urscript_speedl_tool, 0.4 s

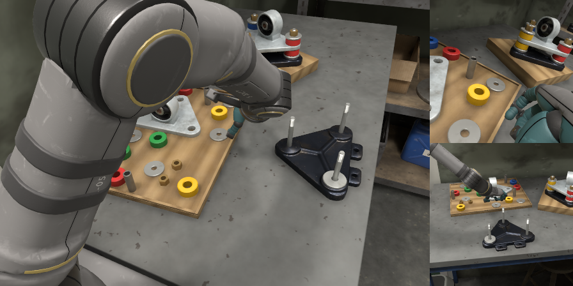R 13 456 557, -40 91 13, 31 0 95, 32, tips 13 9 91, 13 70 91, 5 37 62. Base. Camera 516, -4 67 74, 100 6 0

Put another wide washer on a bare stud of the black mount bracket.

speedl(in_tool([0.038, 0.021, 0.078, 0.02, -0.02, -0.03]), a=5)
rq_move(155)
set_thumb([0.000, 0.000, 0.000])
set_index([0.000, 0.000, 0.000])
set_middle([0.000, 0.000, 0.000])
set_base([0.000, 0.000, 0.000])
